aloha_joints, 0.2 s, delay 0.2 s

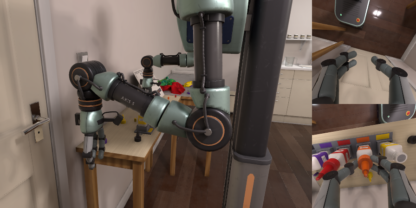R joints -9 47 97 46 -86 -80, 382 -468 145, 0 0 -100, 9 100 0, 25, tips 0 -20 145, 12 22 146, -12 22 147. L joints -14 6 126 6 -113 -74, 328 253 183, 0 0 -100, -22 98 0, 34, tips 0 26 145, 12 -25 146, -12 -25 146. Torso joints 893. Base. Camera 29 759 513, 23 -93 -28, -97 -24 2
[-0.236, 0.101, 2.199, 0.107, -1.964, -1.286, 0.27, 0.000, 0.026, 0.145, 0.012, -0.025, 0.146, -0.012, -0.025, 0.146, -0.151, 0.822, 1.689, 0.811, -1.501, -1.390, 0.20, 0.000, -0.020, 0.145, 0.012, 0.022, 0.146, -0.012, 0.022, 0.147, 0.893, 0.000, 0.000, 0.000]

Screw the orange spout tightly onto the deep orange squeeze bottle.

[-0.236, 0.101, 2.199, 0.107, -1.963, -1.286, 0.27, 0.000, 0.026, 0.145, 0.012, -0.025, 0.146, -0.012, -0.026, 0.146, -0.160, 0.825, 1.698, 0.807, -1.496, -0.478, 0.08, 0.000, 0.008, 0.130, 0.012, -0.002, 0.137, -0.012, -0.003, 0.137, 0.893, 0.000, 0.000, 0.000]
